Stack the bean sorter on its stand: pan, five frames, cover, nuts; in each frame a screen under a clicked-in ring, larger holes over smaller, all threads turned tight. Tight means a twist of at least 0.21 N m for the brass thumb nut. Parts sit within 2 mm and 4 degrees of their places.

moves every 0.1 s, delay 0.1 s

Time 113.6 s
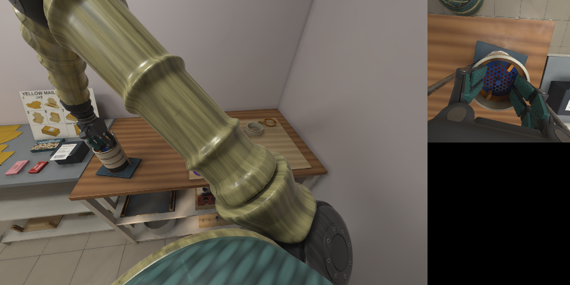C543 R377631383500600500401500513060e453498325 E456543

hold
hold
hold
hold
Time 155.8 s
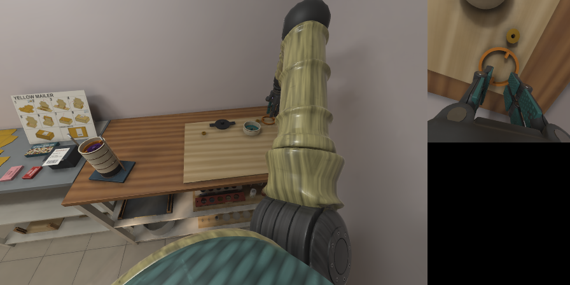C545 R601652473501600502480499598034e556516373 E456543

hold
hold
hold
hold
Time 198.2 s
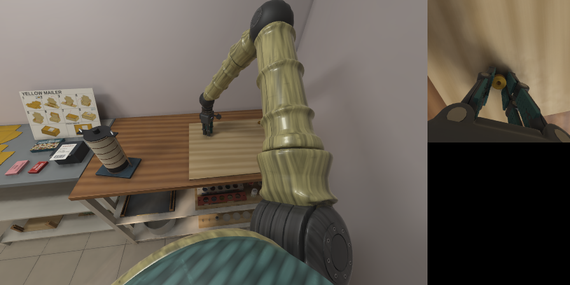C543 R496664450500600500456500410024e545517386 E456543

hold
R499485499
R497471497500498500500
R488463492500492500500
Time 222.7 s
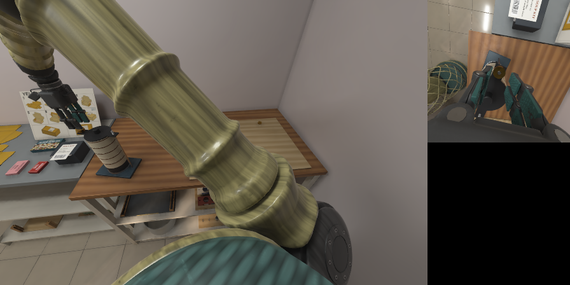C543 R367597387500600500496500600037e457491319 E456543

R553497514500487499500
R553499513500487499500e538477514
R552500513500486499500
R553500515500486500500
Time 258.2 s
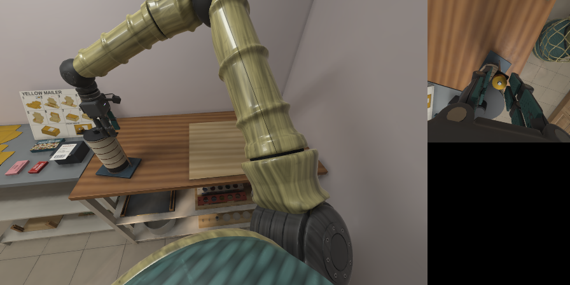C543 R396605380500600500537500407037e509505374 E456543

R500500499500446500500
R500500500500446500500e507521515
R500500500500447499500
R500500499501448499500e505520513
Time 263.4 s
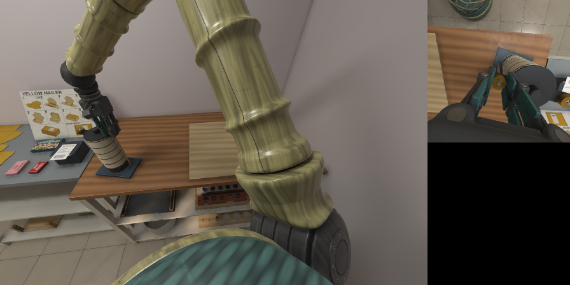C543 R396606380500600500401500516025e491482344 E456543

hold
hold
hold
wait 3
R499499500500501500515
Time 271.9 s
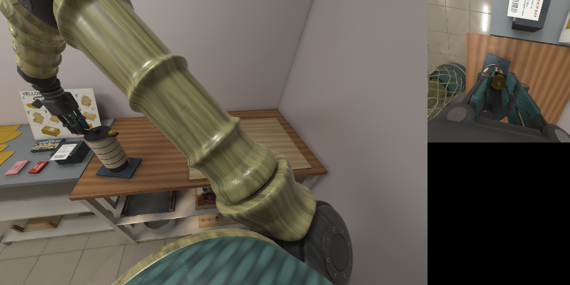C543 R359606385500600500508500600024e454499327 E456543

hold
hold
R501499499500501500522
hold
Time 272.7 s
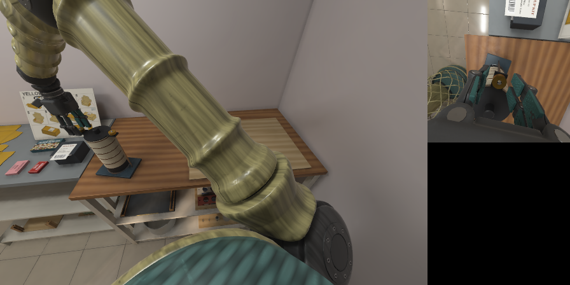C543 R359605385500600500510500599046e454498326 E456543

R504471497
R511464492
R521465486
R531473481
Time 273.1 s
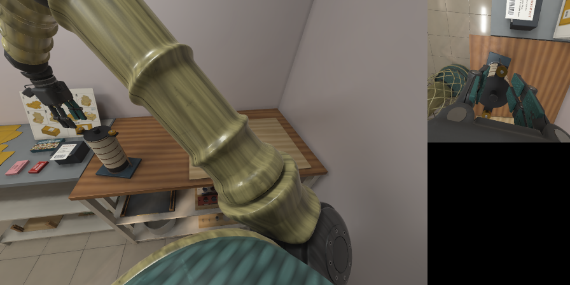C543 R364591382499600501510500599046e460489321 E456543

R536479478e530467484
R535481478e531470485
R530484481e526475485
R524488485
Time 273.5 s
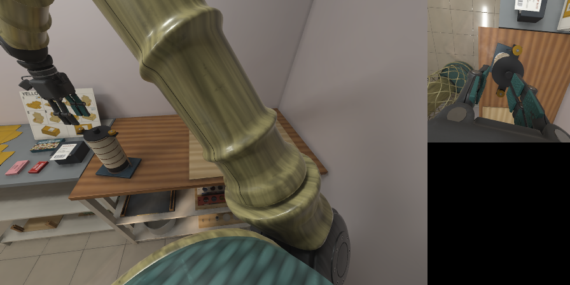C543 R379582373499600501510499599046e473476313 E456543

R515493490
R506497496499500499500
R501500500
hold
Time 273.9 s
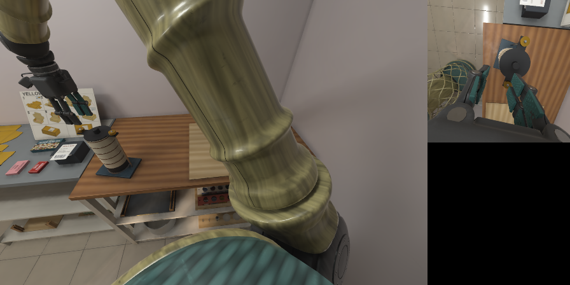C543 R383580370500600500511500599046e476473311 E456543

hold
hold
hold
hold
hold
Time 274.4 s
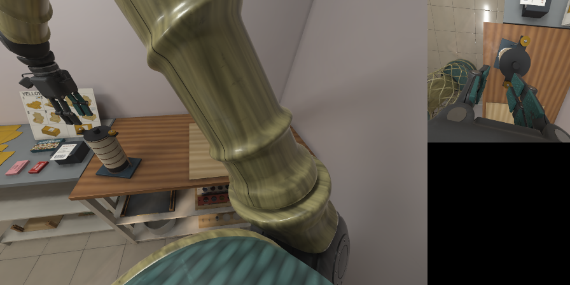C543 R383580370500600500511500599046e476473311 E456543

hold
hold
hold
hold
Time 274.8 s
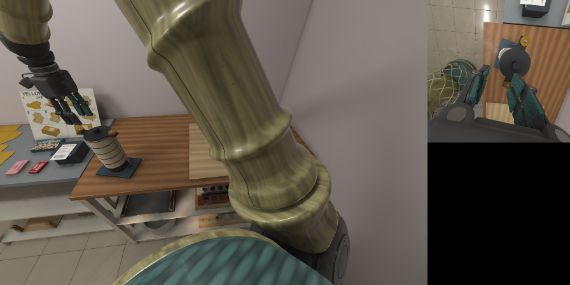C543 R383580370500600500510500599046e476473311 E456543

hold
hold
hold
hold
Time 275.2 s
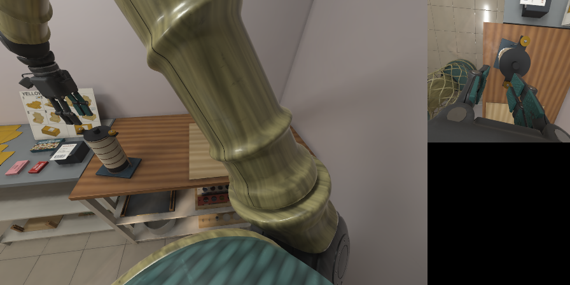C543 R383580370500600500510500599046e476473311 E456543

done
